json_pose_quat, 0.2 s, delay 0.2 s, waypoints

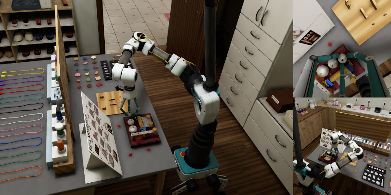R 506 -106 84, 0 0 -100, -94 -34 0, 27, tips 0 -18 199, 18 11 199, -18 11 199. Base. Camera 758 982 1228, -23 -71 -67, -96 26 6
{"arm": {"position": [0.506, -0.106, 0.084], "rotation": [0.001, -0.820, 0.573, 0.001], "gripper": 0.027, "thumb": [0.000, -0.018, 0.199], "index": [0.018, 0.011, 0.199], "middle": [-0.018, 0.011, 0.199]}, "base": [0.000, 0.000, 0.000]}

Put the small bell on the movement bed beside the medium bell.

{"arm": {"position": [0.509, -0.105, 0.072], "rotation": [0.000, -0.816, 0.578, 0.001], "gripper": 0.013, "thumb": [0.000, -0.013, 0.198], "index": [0.010, 0.006, 0.197], "middle": [-0.010, 0.005, 0.197]}}
